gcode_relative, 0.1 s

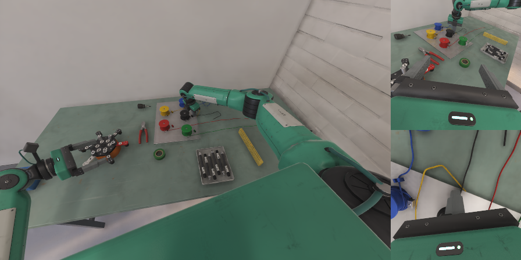R 750 -242 22, 8 -21 -97, -94 -34 0, 0. L 511 249 189, 39 -87 -30, -91 -41 1, 110. Base. Head -20 50. Camera 127 -25 642, 60 -22 -77, -34 -94 0

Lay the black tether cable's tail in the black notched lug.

T1 G91 G1 X-0.2 Y-0.8 Z9.6
